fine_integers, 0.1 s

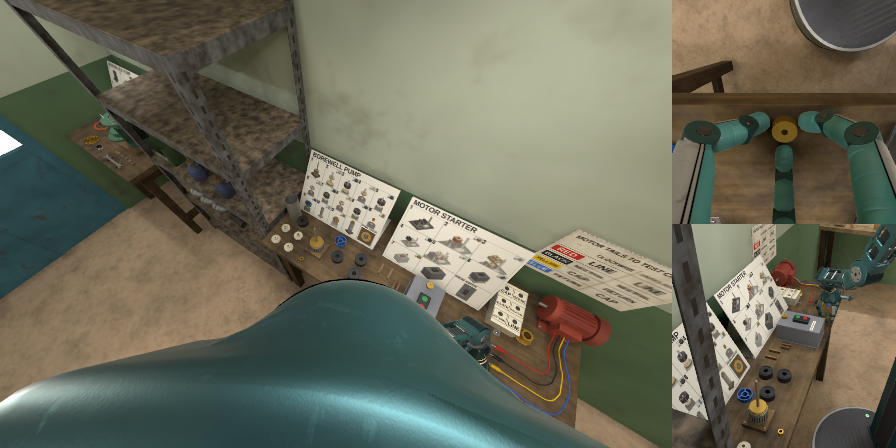R 166 -389 18, 0 0 -100, 81 59 0, 33, tips 0 -25 152, 22 12 153, -21 12 152. Base. Camera 97 11 926, 51 9 -85, 17 -99 0
16608,-38912,1838,-14197,-28010,-9,3269,0,-2456,15220,2153,1243,15252,-2123,1226,15228,0,0,0

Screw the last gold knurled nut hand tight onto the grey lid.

16606,-38885,1470,-14193,-28016,2,3289,0,-2475,15228,2154,1228,15256,-2150,1210,15180,3,1,-2
